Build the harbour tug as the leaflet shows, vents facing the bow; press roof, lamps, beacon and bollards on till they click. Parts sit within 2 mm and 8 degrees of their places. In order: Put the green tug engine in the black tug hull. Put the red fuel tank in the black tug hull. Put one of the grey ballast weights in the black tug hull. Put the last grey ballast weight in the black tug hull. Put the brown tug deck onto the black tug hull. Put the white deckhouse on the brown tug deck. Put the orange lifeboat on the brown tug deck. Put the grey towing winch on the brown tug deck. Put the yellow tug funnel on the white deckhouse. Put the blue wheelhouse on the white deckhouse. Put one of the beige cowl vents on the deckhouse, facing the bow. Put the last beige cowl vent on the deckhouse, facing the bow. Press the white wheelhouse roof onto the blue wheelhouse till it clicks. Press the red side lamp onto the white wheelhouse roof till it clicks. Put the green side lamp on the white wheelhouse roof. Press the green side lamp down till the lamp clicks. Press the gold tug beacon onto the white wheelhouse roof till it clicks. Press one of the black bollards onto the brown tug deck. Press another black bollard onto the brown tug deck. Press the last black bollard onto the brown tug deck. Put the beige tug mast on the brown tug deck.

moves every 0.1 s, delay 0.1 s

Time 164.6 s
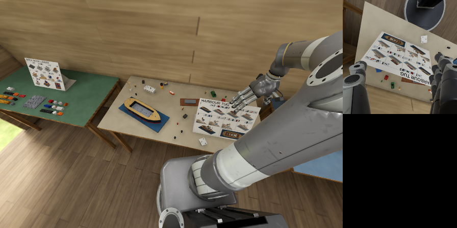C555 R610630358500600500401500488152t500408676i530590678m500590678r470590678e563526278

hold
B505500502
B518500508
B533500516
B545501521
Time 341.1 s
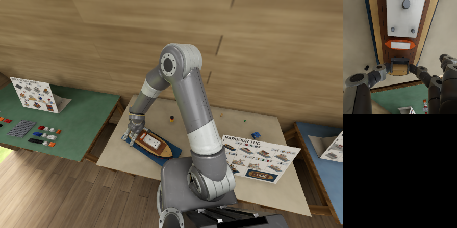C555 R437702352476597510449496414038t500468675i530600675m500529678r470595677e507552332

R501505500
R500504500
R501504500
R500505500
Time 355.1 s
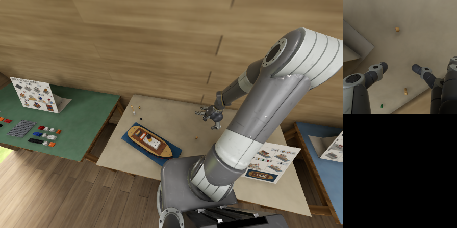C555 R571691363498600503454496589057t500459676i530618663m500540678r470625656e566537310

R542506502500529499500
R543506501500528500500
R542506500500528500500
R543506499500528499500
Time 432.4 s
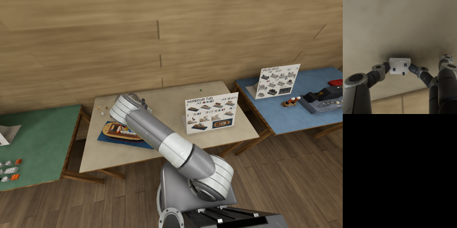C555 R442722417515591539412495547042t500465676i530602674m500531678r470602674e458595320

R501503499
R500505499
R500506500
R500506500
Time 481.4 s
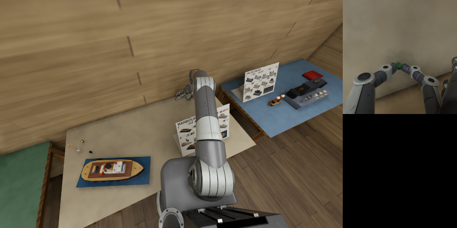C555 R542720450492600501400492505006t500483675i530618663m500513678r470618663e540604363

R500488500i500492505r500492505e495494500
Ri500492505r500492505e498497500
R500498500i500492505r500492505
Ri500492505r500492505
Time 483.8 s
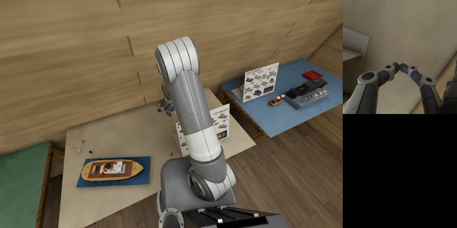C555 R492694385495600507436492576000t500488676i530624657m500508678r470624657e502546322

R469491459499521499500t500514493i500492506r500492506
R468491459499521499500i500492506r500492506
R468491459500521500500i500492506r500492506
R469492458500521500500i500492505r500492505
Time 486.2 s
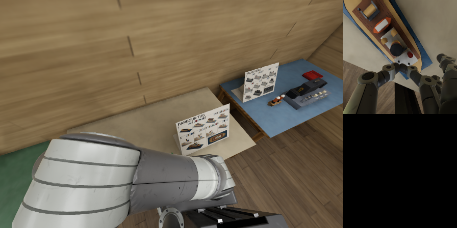C555 R416684285505600506561492579000t500489675i530594676m500506677r470595677e476543256

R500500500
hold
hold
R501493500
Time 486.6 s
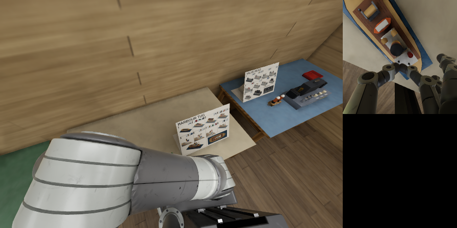C555 R416684285505600506561492579000t500489675i530594676m500506677r470595677e476543256

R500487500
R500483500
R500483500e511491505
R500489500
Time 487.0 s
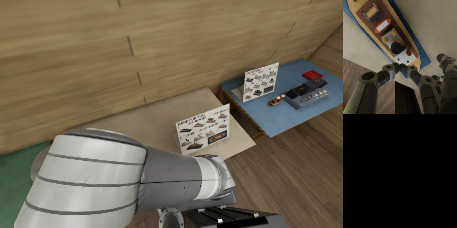C555 R416679285504600506561492579000t500489675i530594676m500506677r470595677e479541256

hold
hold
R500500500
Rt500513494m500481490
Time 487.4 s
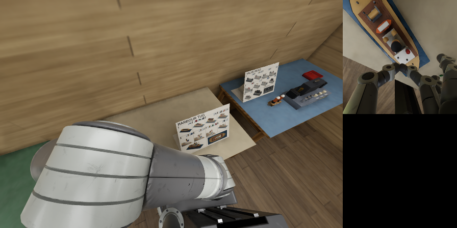C555 R416677285505600506561492579000t500489675i530594676m500506677r470595677e480539257

Rt500501501i500505498m500492498r500505497
Rt500473509i500515492m500522506r500515492
Rt500444509i500524486m500563507r500523486
Rt500428501i500523485m500576502r500523485
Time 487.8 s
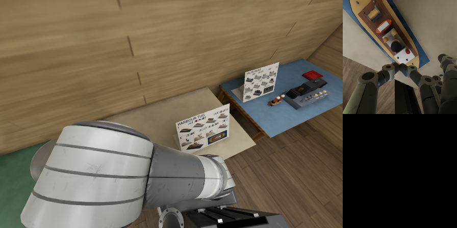C555 R416677285505600506561492579000t500485678i530599674m500508679r470599674e480539257

Rt500444495i500515489m500562495r500516489
Rt500467492i500508493m500534491r500509492
Rt500481493i500504496
Rt500488495i500504496r500503497
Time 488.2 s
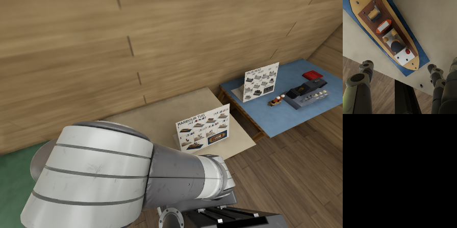C555 R416677285505600506561492579143t500418681i530621660m500585681r470623659e480539257

Rt500497497i500503497m500498499r500504497
Rt500509498m500488500
R500499500t500510499m500488500
Rt500510499m500488500
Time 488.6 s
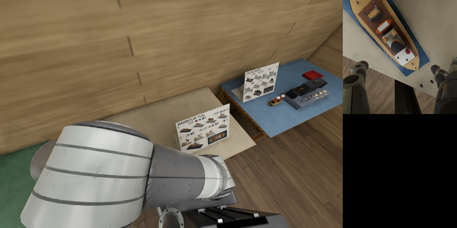C555 R416677285505600506561492579149t500413677i530621661m500585678r470623658e480539257

Rt500508499m500489500
Rt500507500m500488500
Rt500506500m500488500
Rt500507500m500488500
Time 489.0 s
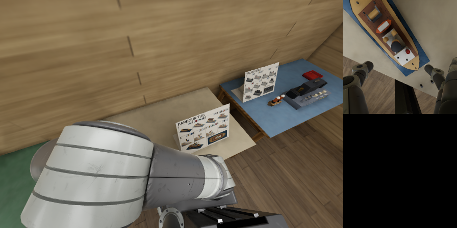C555 R416676285505600506561492579122t500424676i530621661m500570678r470625657e480539257

Rt500507500m500488500 B499500500
Rt500508499m500488500 B492500502
Rt500508499m500488500 B480500504
Rt500509499m500488495 B467500507
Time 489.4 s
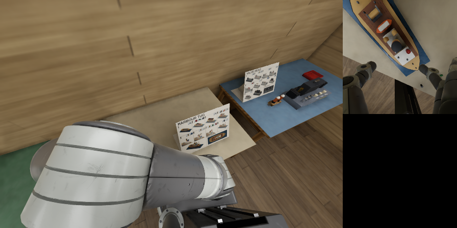C555 R416677284505600506561492579100t500432676i530621661m500555678r470625657e481539256

Rt500509500m500488490 B457500509
Rt500510500m500487484 B449499511
Rt500510500m500488486 B443499513
Rt500510500m500489492 B438499512
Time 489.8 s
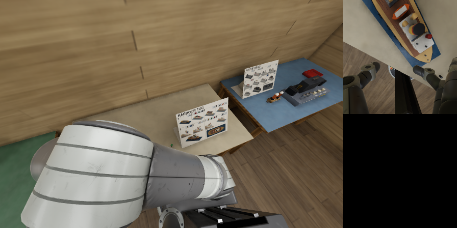C555 R416676284505600506561492579074t500441676i530621661m500539668r470625657e480539257

Rt500512493m500490497 B437499512
Rt500512488m500494499 B438499512
Rt500512485m500495500 B443499511
R501500501t500512487m500497500 B449500510
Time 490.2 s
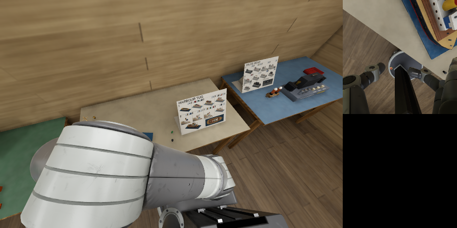C555 R416676285505600506561492579047t500456671i530621661m500527660r470625657e480539257

Rt500510492 B458500508
Rt500507497 B469500507
Rt500505500 B481500505
Rt500505501
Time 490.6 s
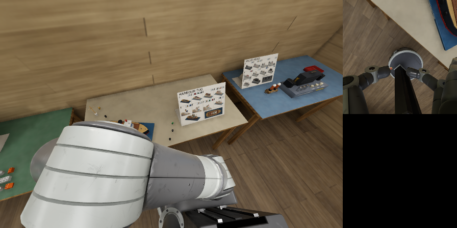C555 R416676285505600507561492579032t500468657i530621661m500524660r470625657e480539258

Rt500505501i500505496
hold
Rt500502500
Ri500501499
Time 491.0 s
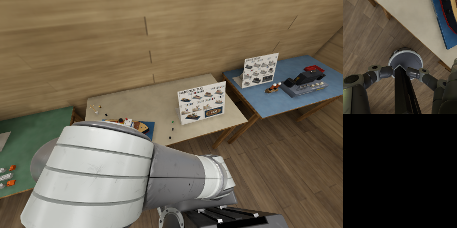C555 R416676285505600506561492579027t500473658i530623658m500524660r470625657e481539257

hold
hold
hold
hold
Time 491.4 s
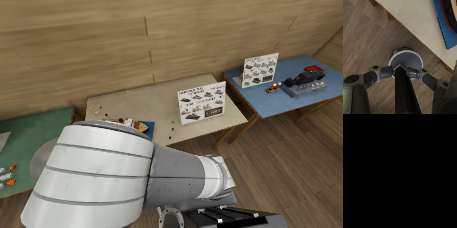C555 R416676285505600506561492579026t500474658i530625657m500524660r470625657e481539257

R505499505
R510500512
R516503520500497500500
R522506527500494500500
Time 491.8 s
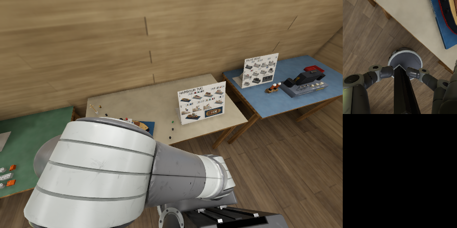C555 R418676287505600506561492579026t500474658i530625657m500524660r470625657e481538258

R528509534500490500500
R532511539500486500500
R534513541500483500500
R534513541500482500500
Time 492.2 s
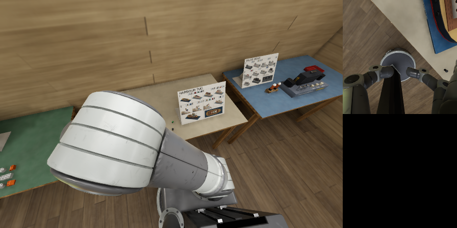C555 R430680301504600507548492587026t500474658i530625657m500524660r470625657e484536267

R533514540500480499500
R532514539500479499500
R532514538501479499500
R531513538501478499500
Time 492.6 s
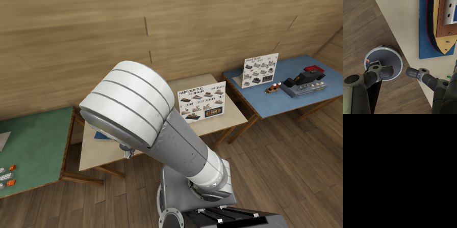C555 R444687319502600507519493598026t500474658i530625657m500524660r470625657e486536280

R531513537501478498500
R530513537501478497500
R530513537501478496500
R530514536502478496500
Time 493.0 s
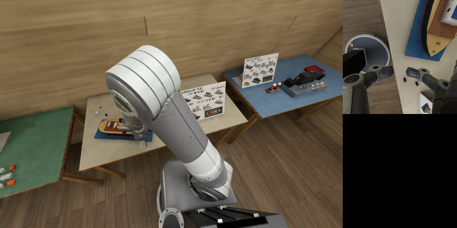C555 R458693336502600509484491598026t500474658i530625657m500524660r470625657e489538293

R530514537503478496500
R530514536504478495500
R530514536505479495500
R530515536506480495500
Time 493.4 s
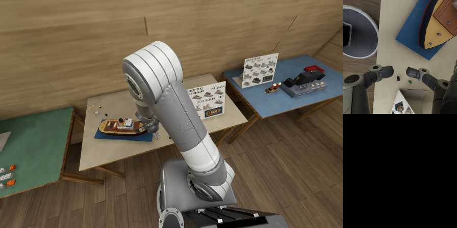C555 R471699352505599514451490587026t500474658i530625657m500524660r470625657e490542306

R531516537507481495500
R532516537508482495500
R532517538509484495500
R533519538509485496500
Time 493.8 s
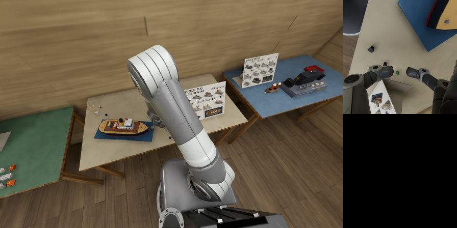C555 R485706369507597525427488567026t500474658i530625657m500524660r470625657e488548314

R531520536508488497500
R529520533506492498500
R523519525
R515516516
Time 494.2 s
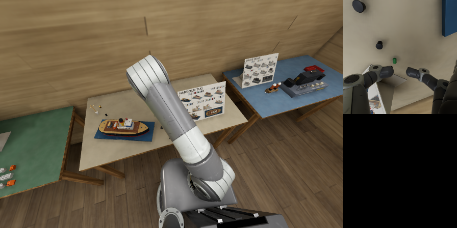C555 R499715385506593535415486551026t500474658i530625657m500524660r470625657e483559323

R507509507
hold
R500500500501500500500
hold
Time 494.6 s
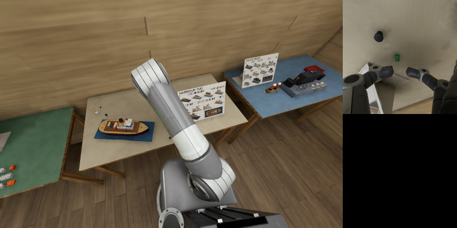C555 R502720389506593536415486550026t500474658i530625657m500524660r470625657e484564328

R500500500
R500501500
R500506500500497500500
R500513500500495500500
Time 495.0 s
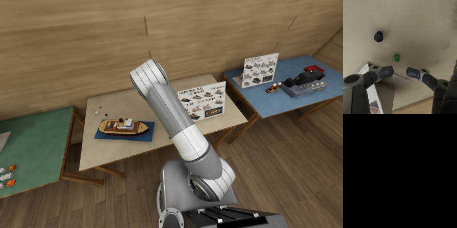C555 R503720389506593537415485550026t500474658i530625657m500524660r470625657e483565328

R501516500500495500500
R500515500500496500500
R500513500
R500512500
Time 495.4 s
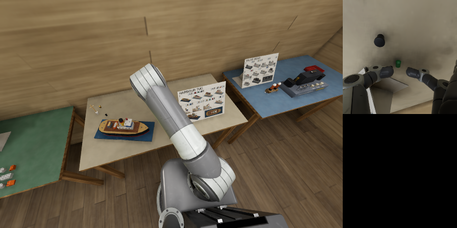C555 R503726389503593537411486544026t500474658i530625657m500524660r470625657e481571331

R500509500
R500506500
R500503500
hold
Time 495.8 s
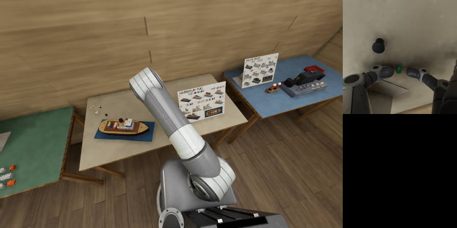C555 R503730389503593537411486544025t500475657i530625657m500524660r470625657e479574332

hold
hold
Rt500503501m500495500
hold
Rm500495500
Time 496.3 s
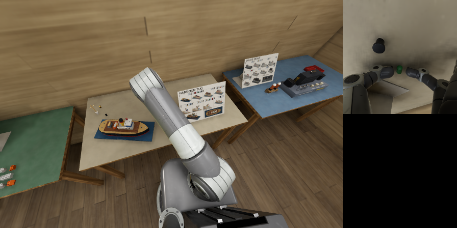C555 R503730389504593537411486544022t500476657i530625657m500522660r470625657e479575332

Rt500503501m500495500
Rm500495500
Rt500503501m500495500
Rt500503501m500495500
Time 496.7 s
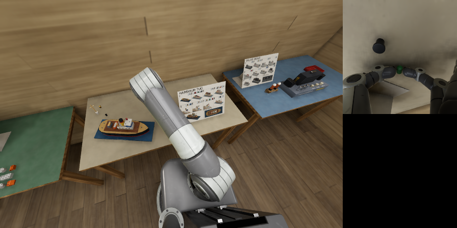C555 R503730389503593537411486544013t500479657i530625657m500516660r470625657e479575332

Rt500503501m500495500
Rt500503501m500495500
Rt500500501m500499500
Rt500500499i500498501m500497498r500498501
